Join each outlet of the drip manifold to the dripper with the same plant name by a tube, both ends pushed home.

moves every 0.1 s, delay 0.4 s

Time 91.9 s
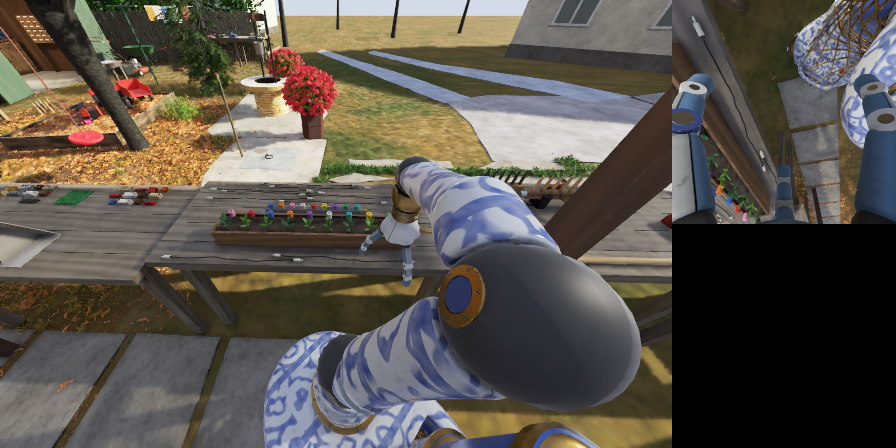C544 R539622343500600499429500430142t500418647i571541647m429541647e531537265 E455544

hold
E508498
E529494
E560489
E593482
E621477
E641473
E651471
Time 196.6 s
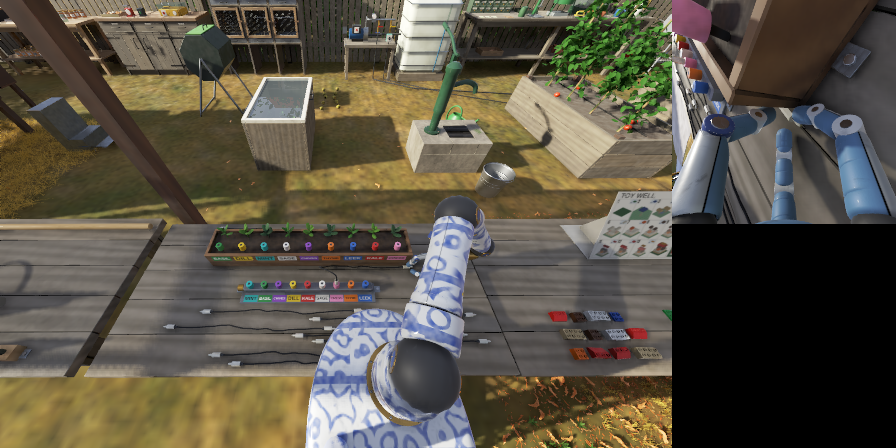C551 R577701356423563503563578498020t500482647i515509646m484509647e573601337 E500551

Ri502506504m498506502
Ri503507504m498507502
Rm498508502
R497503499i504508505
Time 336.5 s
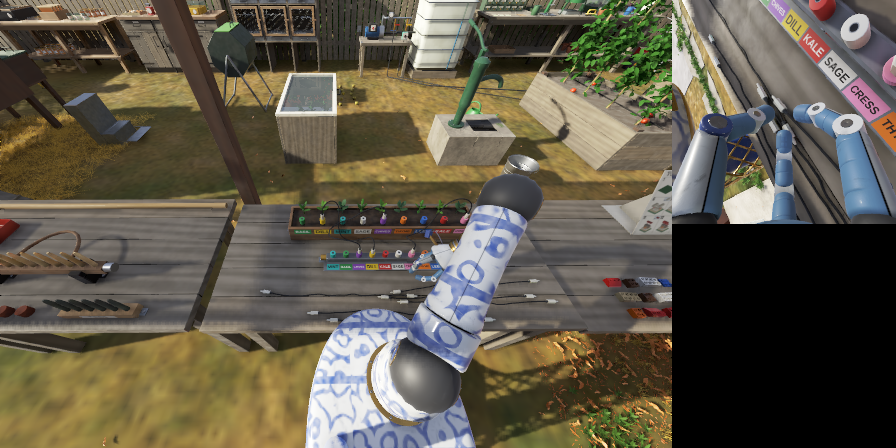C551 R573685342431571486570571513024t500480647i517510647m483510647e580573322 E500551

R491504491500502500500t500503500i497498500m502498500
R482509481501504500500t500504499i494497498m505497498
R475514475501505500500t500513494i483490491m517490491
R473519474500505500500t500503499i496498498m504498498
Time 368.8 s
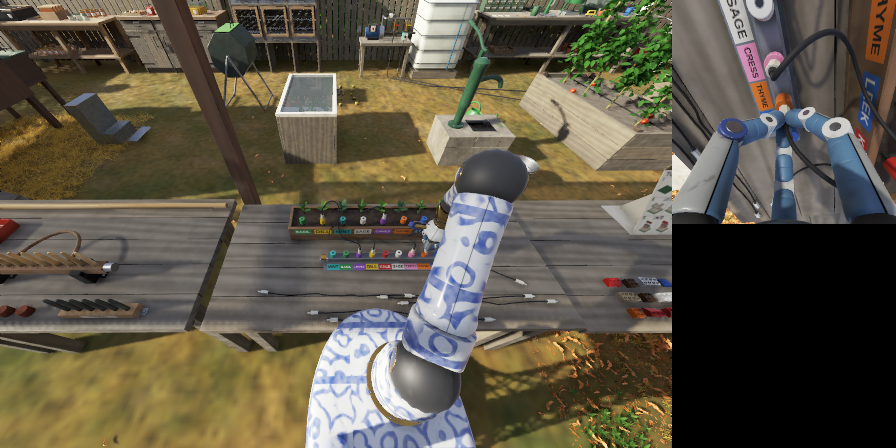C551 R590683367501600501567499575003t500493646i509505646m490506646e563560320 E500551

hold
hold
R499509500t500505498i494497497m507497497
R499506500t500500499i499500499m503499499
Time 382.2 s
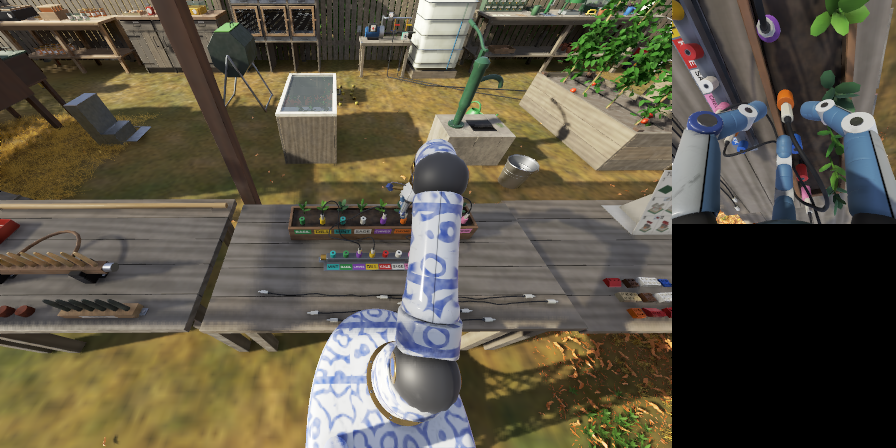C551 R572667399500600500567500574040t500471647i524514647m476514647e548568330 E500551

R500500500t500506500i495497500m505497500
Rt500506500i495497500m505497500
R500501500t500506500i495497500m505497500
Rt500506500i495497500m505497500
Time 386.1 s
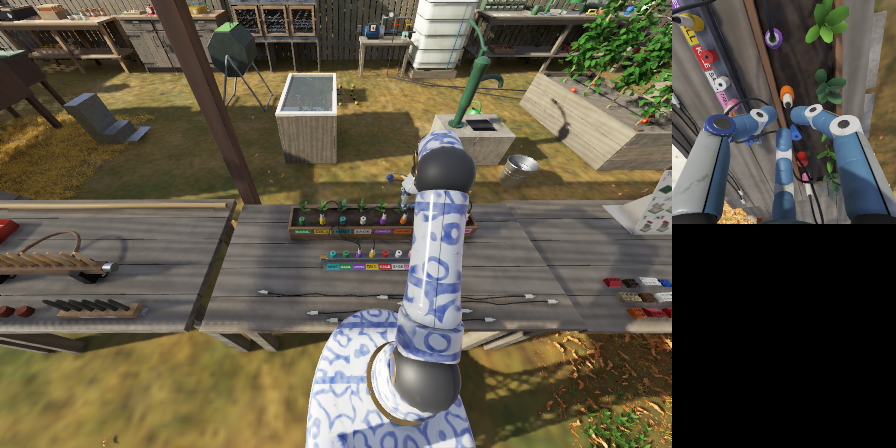C551 R568656397497600501570502572018t500483647i514508646m485508647e547561325 E500551

R444497467500515515500
R446498467500515514500
R445500467499514514500
R444501467498512513500
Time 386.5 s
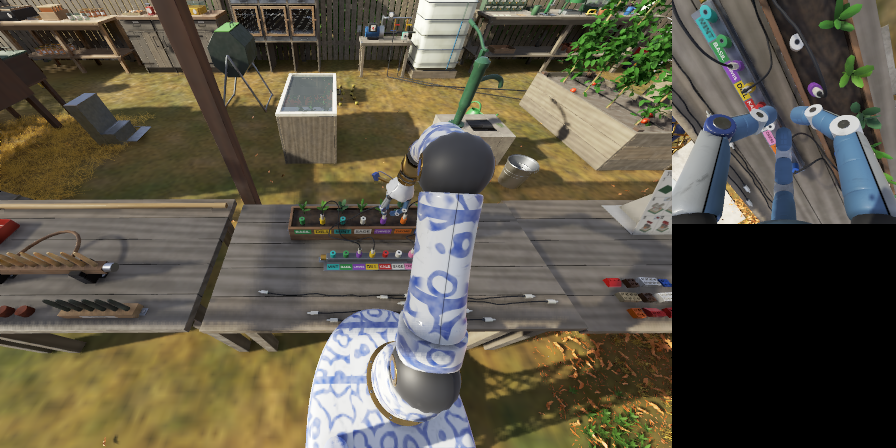C551 R546651384480598504583515554018t500483647i514508646m485508647e542548312 E500551

R445501467497511513500
R445501467496510513500
R445501468496509512500
R446502469495509512500
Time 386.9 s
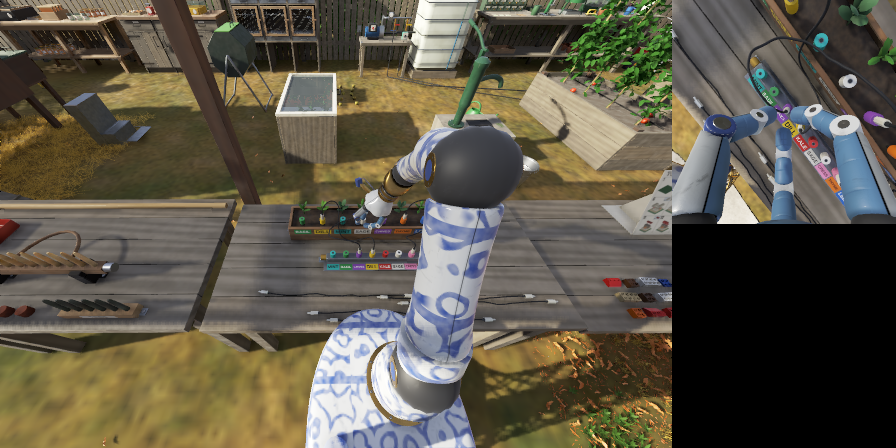C551 R521650370462592511588532535018t500483647i514508646m485508647e539540300 E500551

R447510469494508511500
R449520470493507510500
R452529472493505509500
R454534473493504508500
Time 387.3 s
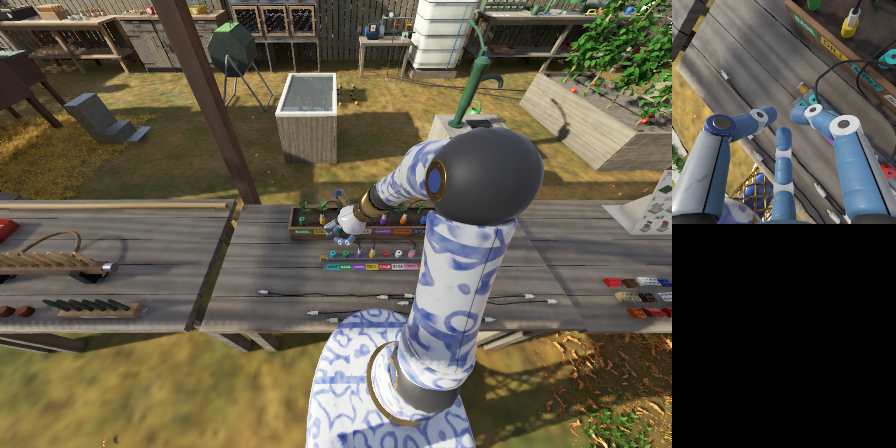C551 R497650356448584514585549520018t500483647i514508646m485508647e536537292 E500551

R454537473493505507500
R454538473493505506500e468527534
R456540476494505506500
R460541480496505506500
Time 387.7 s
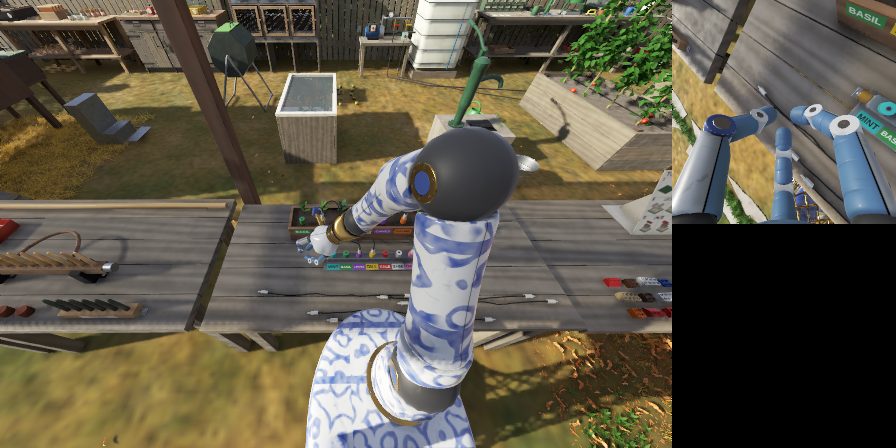C551 R475657343438578512578562506018t500483647i514508646m485508647e533539297 E500551

R473537489
R485530497
R494517500500500500500
R499506500
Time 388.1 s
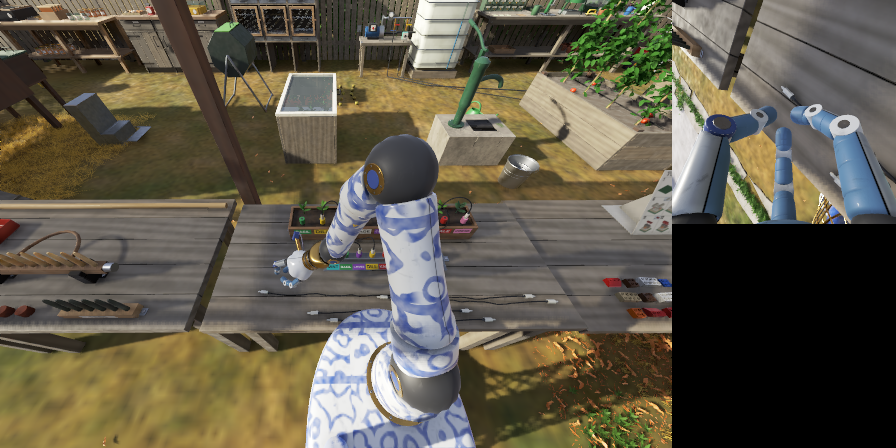C551 R457671333433573509573568495018t500483647i514508646m485508647e520550312 E500551

hold
hold
hold
hold
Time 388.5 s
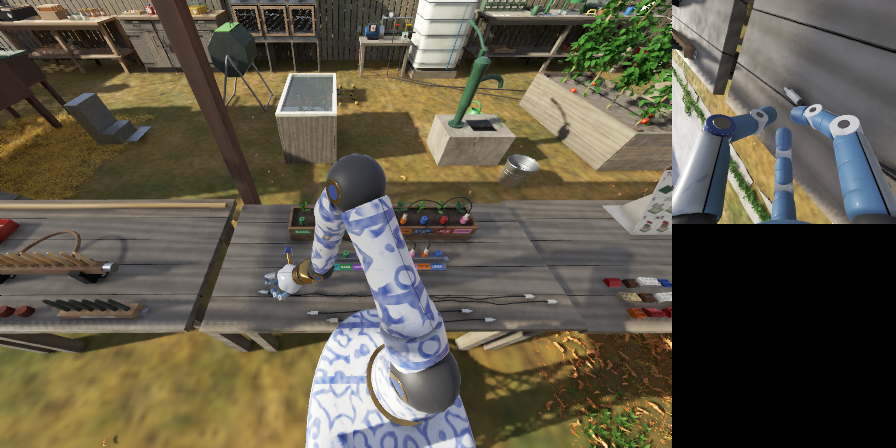C551 R447685329430571510570571490018t500483647i514508646m485508647e509561319 E500551

R499499500
hold
R500499500
hold
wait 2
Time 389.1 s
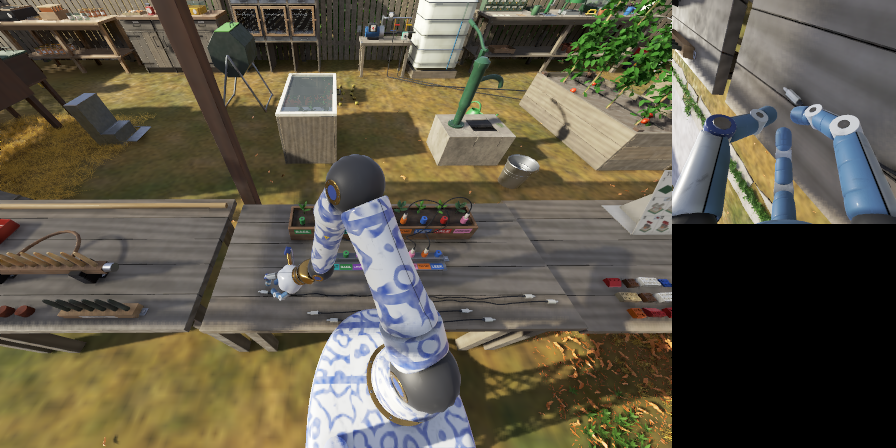C551 R447685329430571510570571490018t500483647i514508646m485508647e509561319 E500551

R493507501
R486515502
R480521503
R477524504500499500500
R480525504
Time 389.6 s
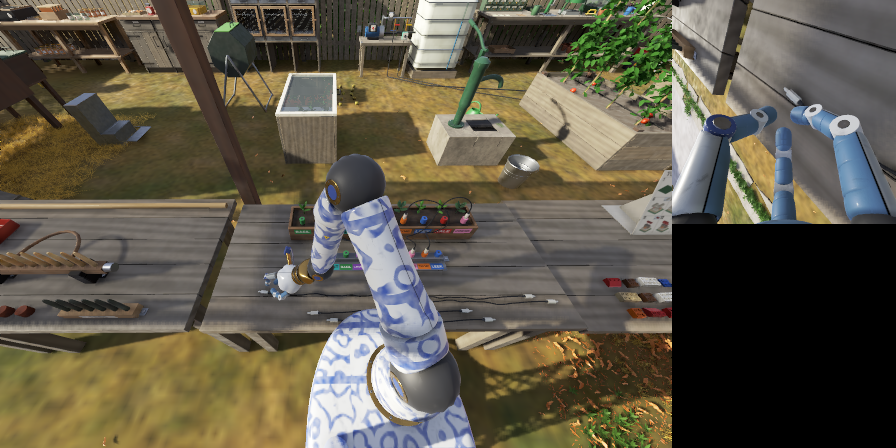C551 R447685329430571510570571490018t500483647i514508646m485508647e509561319 E500551

R485524502
R491519501
R496515501
R499510500
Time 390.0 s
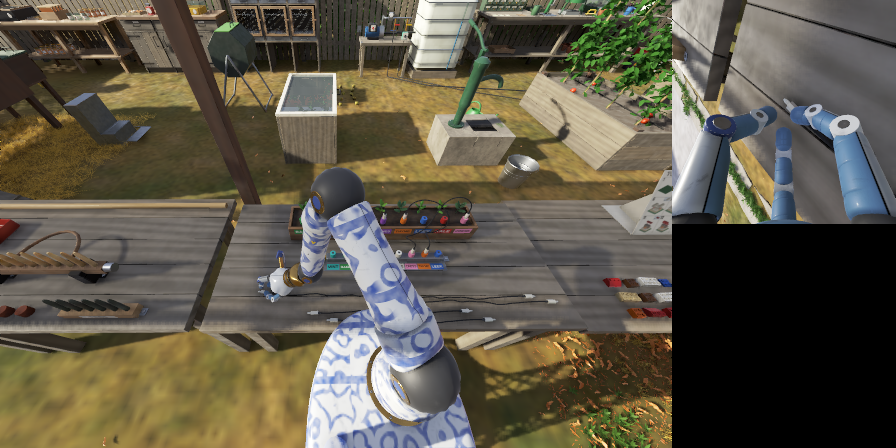C551 R438695331430571509570571491018t500483647i514508646m485508647e502570322 E500551

R500506500
R500505499i500502501m500503500
Rm500505501
Ri500505502
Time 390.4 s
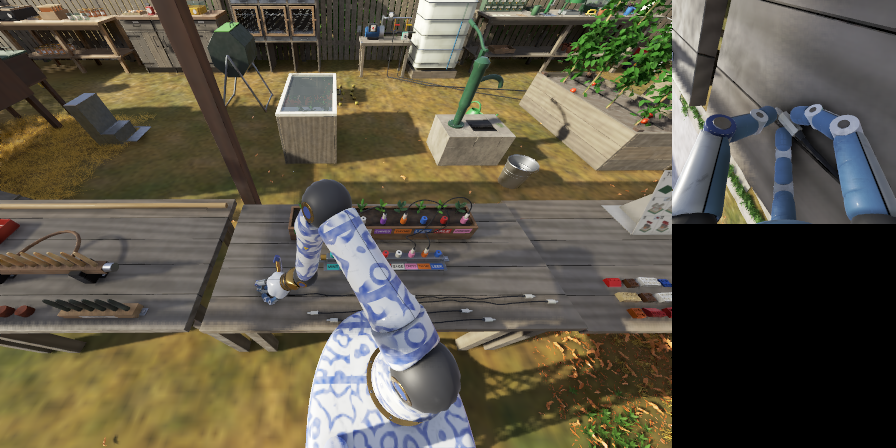C551 R434703331430571509570571491017t500483647i514507646m486506646e497578324 E500551

Rm499507502
Rt500489500i488497498m512497498
Rt500471501i479492487m521492487
Rt500471500
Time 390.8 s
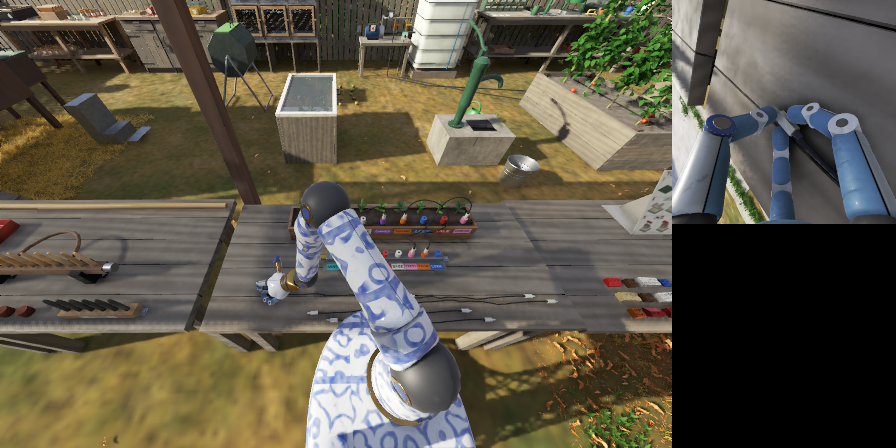C551 R434703331430571509570571491015t500483647i514504645m486504645e496580325 E500551

Rt500475499i482496487m519496487
Ri482499490m518500490
Ri483500491
hold
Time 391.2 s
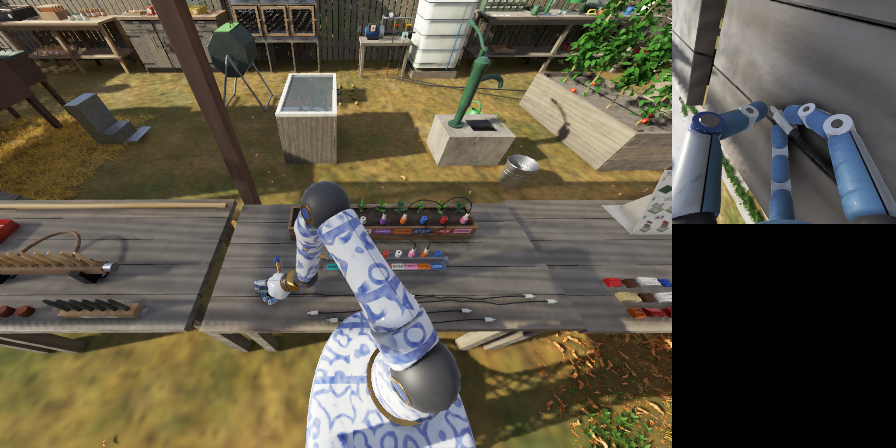C551 R434704331430571509570571491023t500466648i512501645m488500645e496580324 E500551

hold
hold
hold
Ri479495485m521495485
